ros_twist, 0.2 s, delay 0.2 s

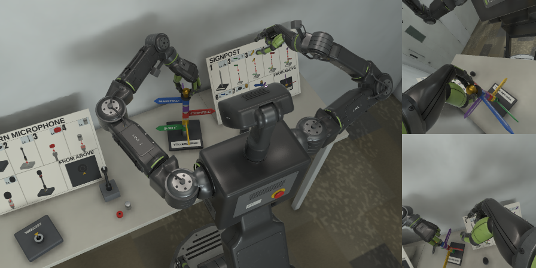R 382 -222 498, 33 70 -64, 90 -43 0, 26, tips 15 18 124, 15 76 126, 6 43 74, -10 40 66, -21 39 60. L 449 9 300, 0 0 -100, 62 79 0, 19, tips 17 -29 124, 25 -64 126, 6 -64 125, -10 -40 60, -21 -40 54. Base. Camera -491 480 1590, 48 -28 -83, -44 -90 5

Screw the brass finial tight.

right_twist: {linear: {x: -0.001, y: -0.002, z: 0.000}, angular: {x: 0.00, y: 0.00, z: 0.00}}
right_gripper: {position: 0.026}
right_thumb: {thumb_x: 0.000, thumb_y: 0.000, thumb_z: 0.000}
right_index: {index_x: 0.000, index_y: 0.000, index_z: 0.000}
right_middle: {middle_x: 0.000, middle_y: 0.000, middle_z: 0.000}
right_ring: {ring_x: 0.000, ring_y: 0.000, ring_z: 0.000}
right_little: {little_x: 0.000, little_y: 0.000, little_z: 0.000}
left_twist: {linear: {x: 0.003, y: 0.001, z: 0.000}, angular: {x: -0.01, y: 0.00, z: -0.82}}
left_gripper: {position: 0.005}
left_thumb: {thumb_x: 0.000, thumb_y: 0.000, thumb_z: 0.000}
left_index: {index_x: 0.000, index_y: 0.000, index_z: 0.000}
left_middle: {middle_x: 0.000, middle_y: 0.000, middle_z: 0.000}
left_ring: {ring_x: 0.000, ring_y: -0.003, ring_z: -0.005}
left_little: {little_x: -0.001, little_y: -0.003, little_z: -0.005}
cmd_vel: {linear: {x: 0.000, y: 0.000}, angular: {z: 0.00}}
